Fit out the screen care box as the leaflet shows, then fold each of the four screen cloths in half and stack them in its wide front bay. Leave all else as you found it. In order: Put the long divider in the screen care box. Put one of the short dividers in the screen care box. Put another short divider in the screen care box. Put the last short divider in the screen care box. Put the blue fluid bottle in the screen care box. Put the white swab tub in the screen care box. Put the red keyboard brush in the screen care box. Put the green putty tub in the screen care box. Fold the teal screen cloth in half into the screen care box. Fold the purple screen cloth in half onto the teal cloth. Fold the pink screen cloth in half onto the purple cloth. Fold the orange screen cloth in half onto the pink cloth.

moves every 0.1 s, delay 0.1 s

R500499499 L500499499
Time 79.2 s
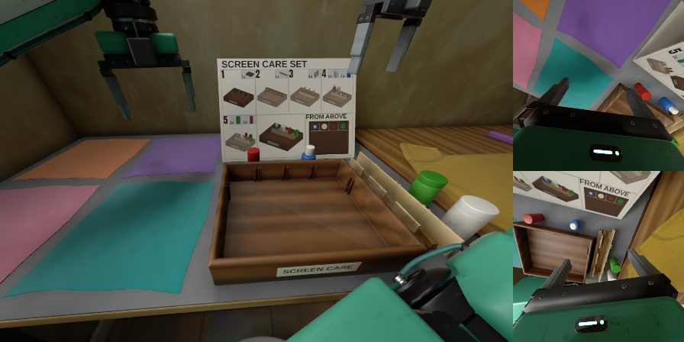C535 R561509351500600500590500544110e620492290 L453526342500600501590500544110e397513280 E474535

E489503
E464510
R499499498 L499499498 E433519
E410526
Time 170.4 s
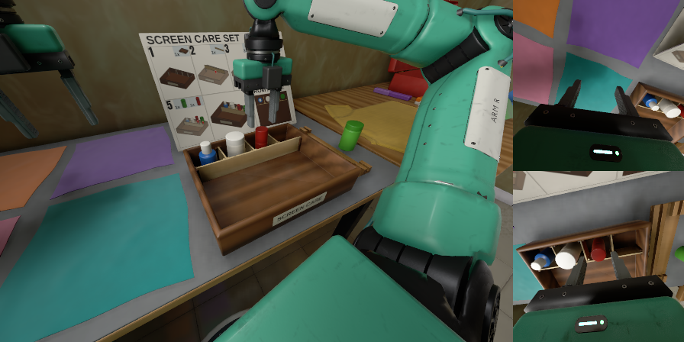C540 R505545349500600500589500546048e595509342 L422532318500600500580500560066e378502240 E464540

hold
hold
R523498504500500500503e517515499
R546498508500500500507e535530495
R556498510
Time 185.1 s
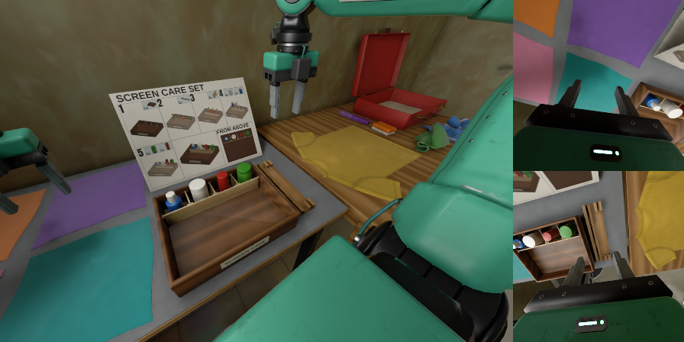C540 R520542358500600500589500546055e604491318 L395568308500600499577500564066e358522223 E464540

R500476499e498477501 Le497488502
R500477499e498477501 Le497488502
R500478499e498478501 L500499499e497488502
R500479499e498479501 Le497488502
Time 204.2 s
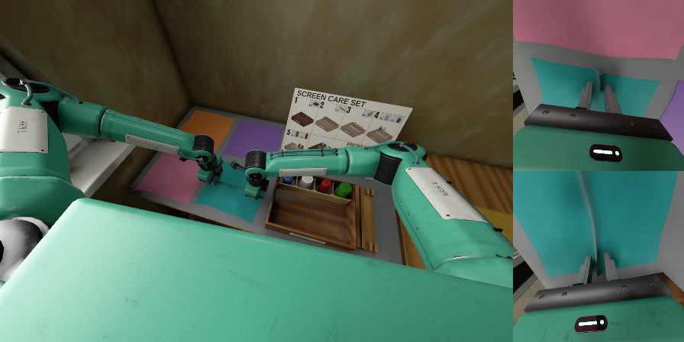C558 R502664327500600500535500594017e592591314 L457663343500600501535499594016e379560330 E512557

hold
R501502498500500500494 L500502499500500500495
hold
hold
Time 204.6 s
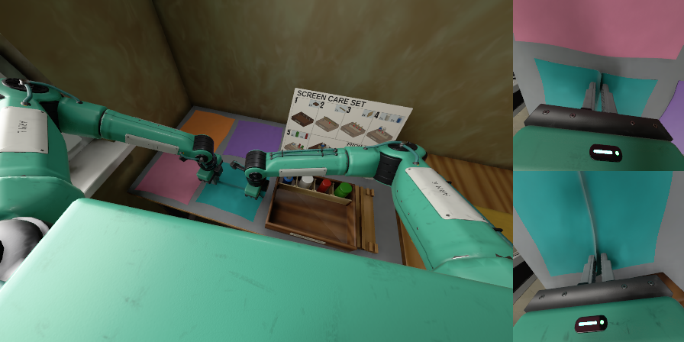C558 R502664327500600500535500594011e592591314 L457663343500600501535499594012e379560330 E512557

R500502499500500500496 L500502498499500500496
hold
hold
L500502499500500500495
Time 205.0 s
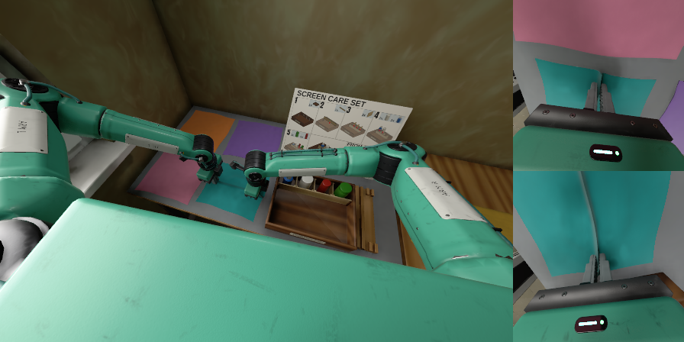C558 R502664327501600500535499594006e591591314 L457663343500600500535500594006e379560330 E512557

R501502499
hold
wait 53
R501496499 L500496498
R501490499 L500490498
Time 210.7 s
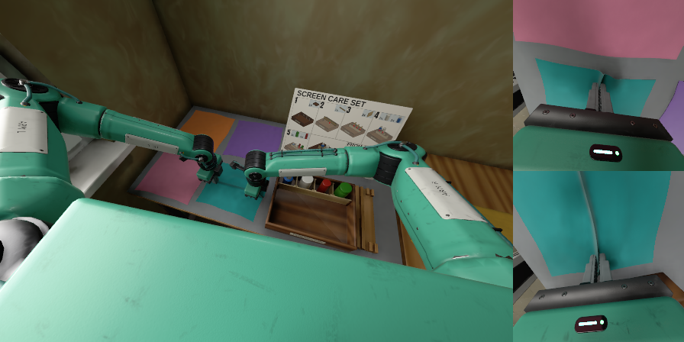C558 R502664327501600500535500594005e591591314 L457663343500600500535500594002e379560329 E512557

R501486499500500501495 L501485499
R501484498 L501483499
R501479498 L501478499
R500473499 L501473499
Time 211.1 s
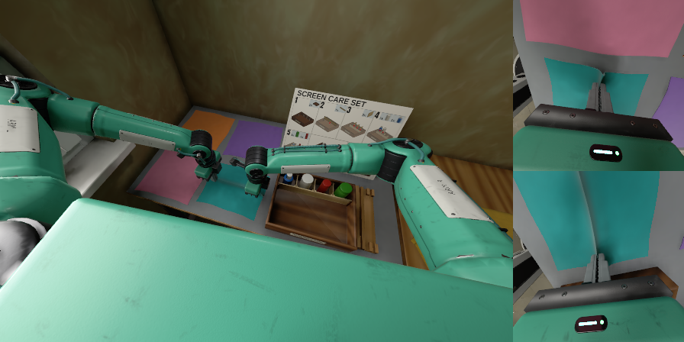C558 R502658326500600500535500594002e593589314 L457657343501600500535500594002e377558328 E512557

R500470499e500493502 L501471499e497485497
R500471499e501483505 L501471500
R501472499 L501471499
R501470500 L500471499
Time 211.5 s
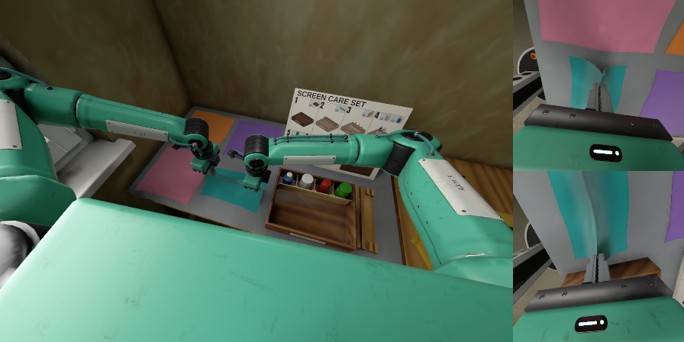C558 R502644326500600500535500594002e594581317 L458643343501600500535499594002e374551325 E512557

R501471499 L500471499
R501471499 L501470499
R501471499 L501471499
R501471499 L501472499500500501500
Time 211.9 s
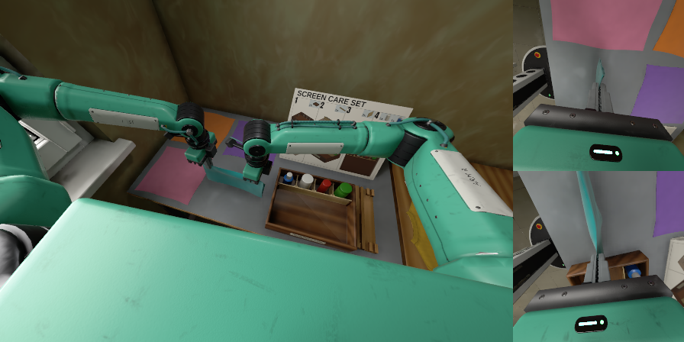C558 R502631327500600500535500594002e594575318 L457631343501600500535499594002e372546322 E512557

R501471499 L501471500e499486497
R501473499 L501472499
R501483499 L500483499
L500494499
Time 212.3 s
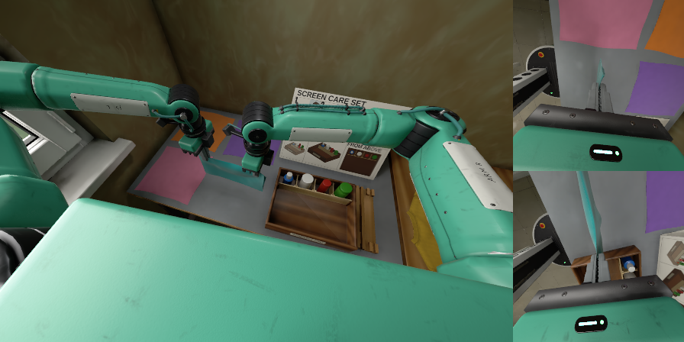C558 R502621327500600500535500594002e594569319 L457620343500600500535500594002e371541321 E512557

hold
hold
hold
hold
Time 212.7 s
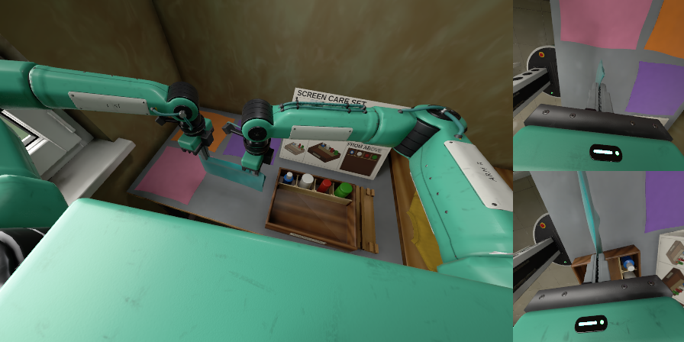C558 R502621327500600500535500594002e594569319 L457620343500600500535500594002e371541320 E512557

R501499498 L502499498
hold
L502499499
hold
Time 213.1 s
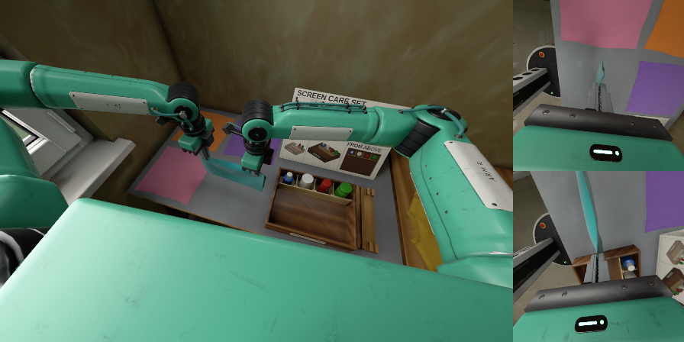C558 R502621326500600500535500594002e594569319 L458620343500600500535500594002e371541321 E512557

hold
hold
hold
hold
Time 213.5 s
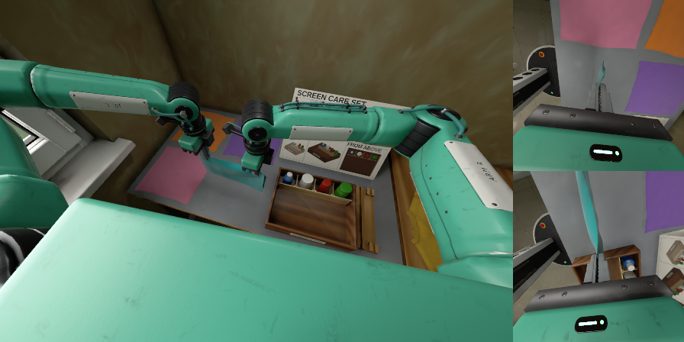C558 R502621326500600500535500594002e595569319 L458620343500600500535500594002e371541321 E512557

hold
hold
hold
hold
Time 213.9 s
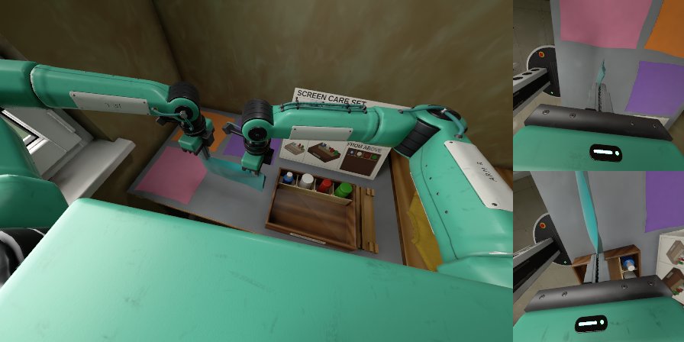C558 R502621326500600500535500594002e595569319 L458620343500600500535500594002e371541321 E512557

hold
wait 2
R505491498 L504491498
R508483498 L507483498
R509479498 L509480497
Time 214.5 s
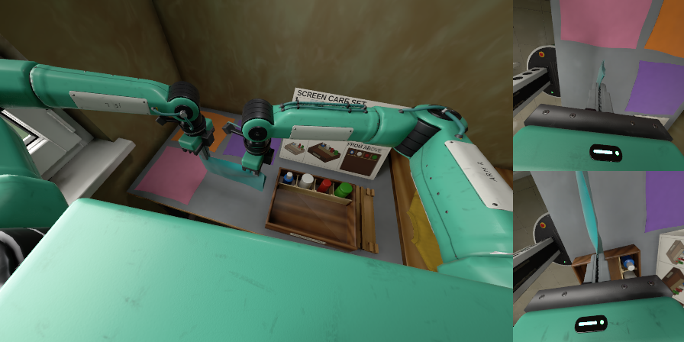C558 R503618326500600500535500594002e596568319 L459618343500600500535500594002e372540321 E512557

R511481497 L512481496
R524488494500499499500e520491493 L523488494500499500500
R538495492e535494486 L536495491
R545498492500499500500e542498480 L545498488500499500500e540490529
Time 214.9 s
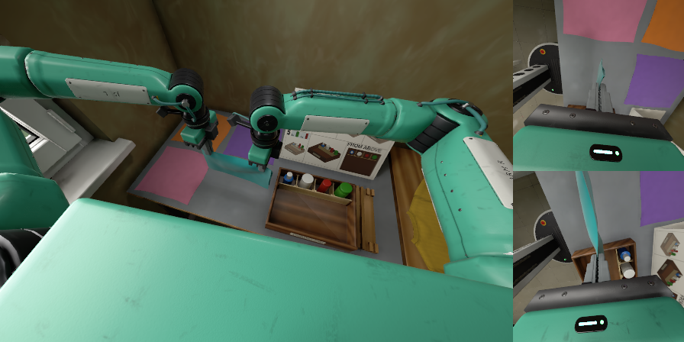C558 R511612325500600500534499594002e606564316 L467612341500600500534500594002e380536328 E512557

R546499491499498500500e543500477 L546498488500498500500e543491528
R545498490500498500500 L544498488e543492525
R544498490500498500500 L542498488500499500500
R544498491 L543498488500498500500
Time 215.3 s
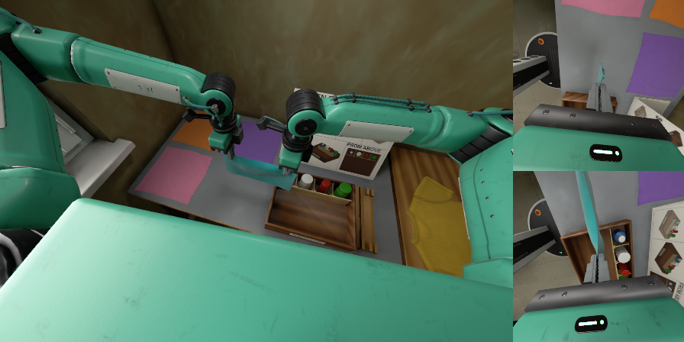C558 R530612321500600500532500595002e623564304 L485612336500600500533500595002e398532338 E512557

R544498491500499499500 L544498488
R544499491500498499500 L543498488500499499500
R544499491 L543498488500499499500e545498513
R544498491500499500500 L543498489501498500500e547498511
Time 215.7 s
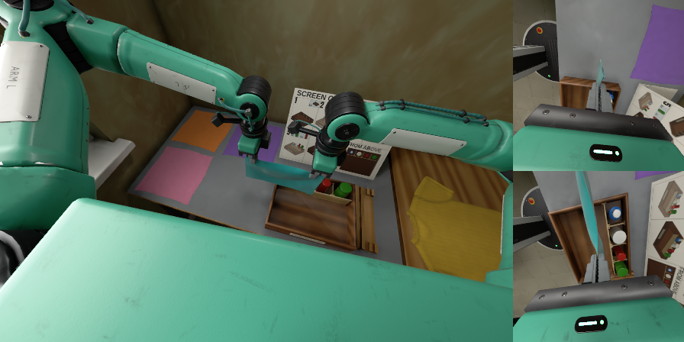C558 R549612318500600500530500596002e639563289 L504611331500600500530500595002e418531345 E512557

R544498491500498500500 L543498488501498500500e548498508
R544498491 L543499488e547499505
R541499491500499499500 L541499489500499499500
R530502494500499499500 L530501494
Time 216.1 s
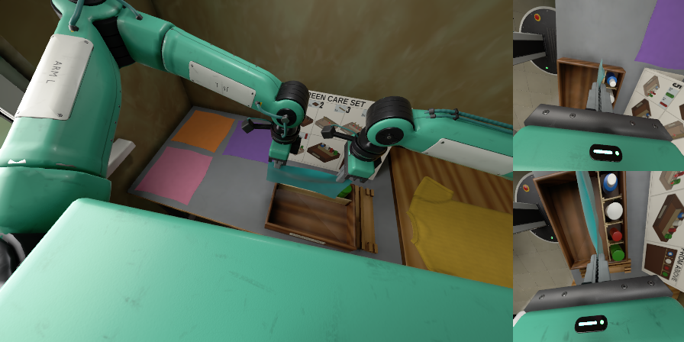C558 R568611314499600500528500596002e652562270 L523611327499600500528500596002e438531348 E512557

R519504498 L519504498
R514505501 L513506501
R512506502 L511507501
R508510501 L508510501
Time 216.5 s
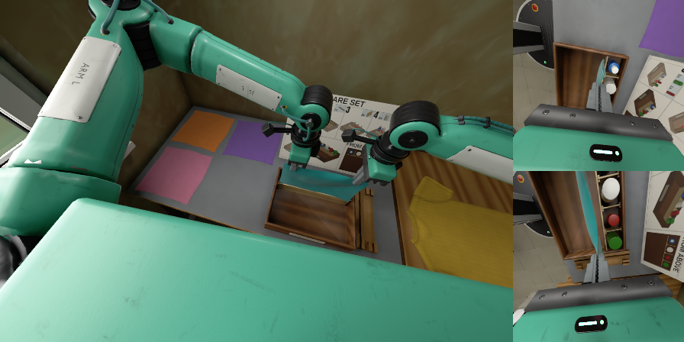C558 R577613313500600500527500596002e655562264 L531612326500600500528500596002e445533348 E512557

R503513500 L503513500
R499515501e500502501 L499515501
R498514502e499504502 L498515502
R499515502e499507501 L499516501
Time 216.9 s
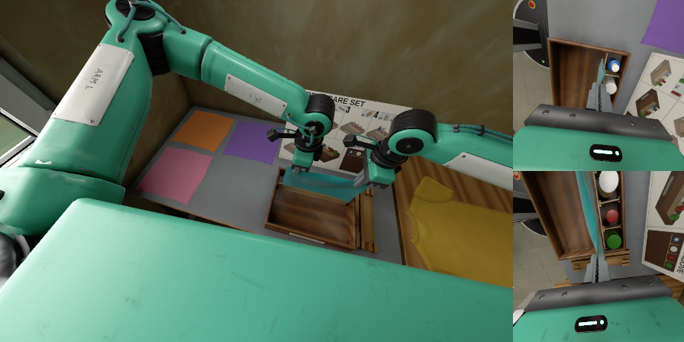C558 R579619314500600500527500596002e655564262 L534619327500600500528500596002e448537349 E512557

R500517500 L500517500
R500518499 L499518500
R499516500 L499517500
R498510500 L499510499
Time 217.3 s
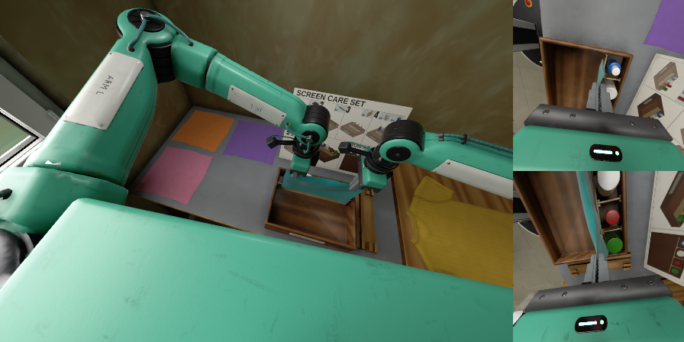C558 R579627315500600500527500596002e655567262 L534627328500600500528500596002e449542350 E512557

hold
hold
hold
hold
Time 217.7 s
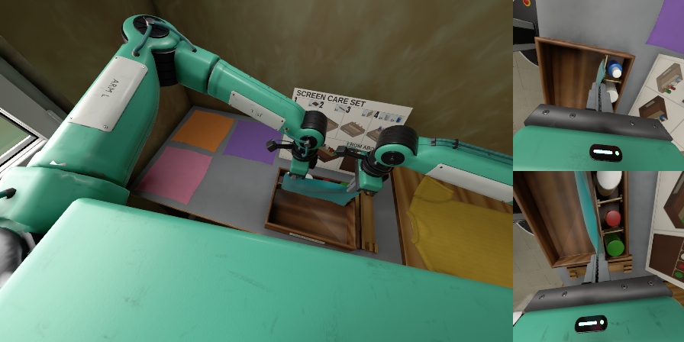C558 R579629315500600500527500596002e655568262 L534628328500600500528500596002e449542350 E512557

R499499500
R498499501 L497500500
R497498500
hold
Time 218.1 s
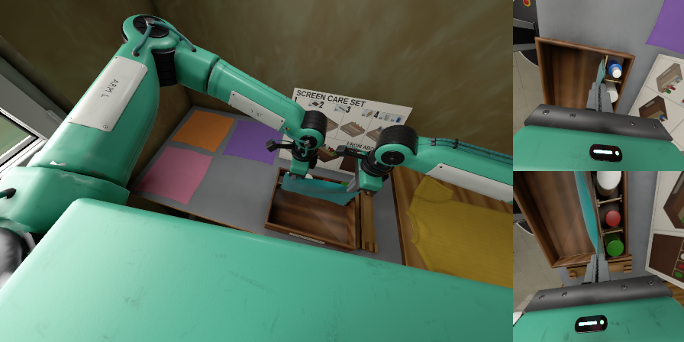C558 R579629315500600500527500596002e655568262 L534628328500600500528500596002e449542350 E512557

hold
hold
hold
hold
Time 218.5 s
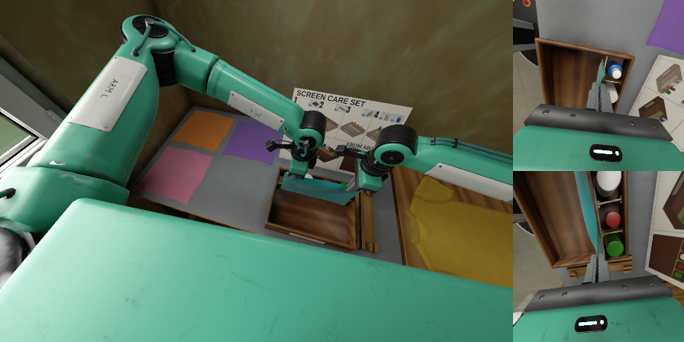C558 R579629315500600500527500596002e655568262 L533628328500600500528500596002e449542350 E512557

hold
hold
hold
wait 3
R499506498 L498505498
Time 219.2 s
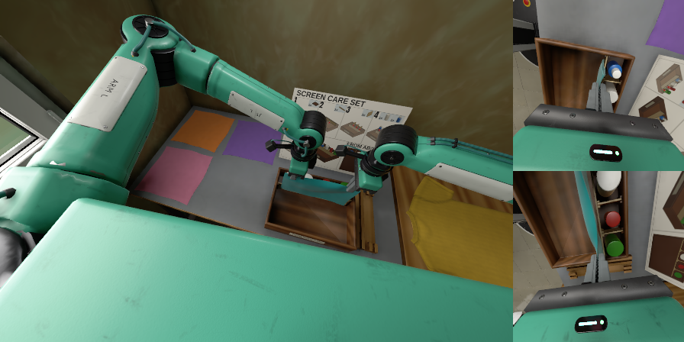C558 R579629315500600500527500596002e655568262 L533628328500600500528500596002e449542350 E512557

R498512495 L497511495
R497511493 L497511493
R497507492 L497507492
R497505491 L497505491
